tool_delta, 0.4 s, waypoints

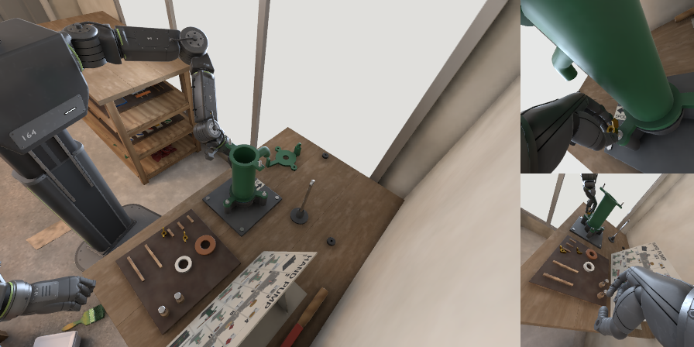R -361 634 143, 0 100 0, 91 0 42, 10, tips 14 23 91, 14 55 92, 6 37 62, -8 34 56, -18 33 50. L -33 736 629, 3 100 -3, -100 3 -6, 6, tips 12 -29 105, 20 -48 106, 4 -48 105, -9 -36 47, -18 -35 43. Base. Camera 839, 6 77 64, 100 -7 0

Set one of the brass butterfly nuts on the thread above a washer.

R500500500t500500500i500500500m500500500r500500500l500500500 L500499509500500500494t504481493i497512496m500508496r500500500l500500500 B500500500
